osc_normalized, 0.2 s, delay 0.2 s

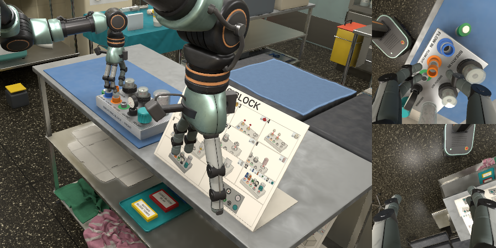R 411 -384 363, 0 0 -100, 0 100 0, 126, tips 0 -75 146, 12 74 147, -12 74 147. L 446 467 115, -3 -6 -100, 65 76 -7, 46, tips 0 32 145, 12 -31 146, -12 -31 147. Base. Camera 207 -831 736, 32 80 -51, 94 -34 6

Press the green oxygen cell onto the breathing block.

[-0.002, -0.003, 0.000, 0.000, 0.000, 0.000, -1.00, 0.000, 0.000, 0.000, 0.000, 0.000, 0.000, 0.000, 0.000, 0.000, -0.032, 0.136, 0.029, 0.008, -0.002, 0.555, 0.27, 0.000, 0.000, 0.000, 0.000, 0.000, 0.000, 0.000, 0.000, 0.000, 0.000, 0.000, 0.000]
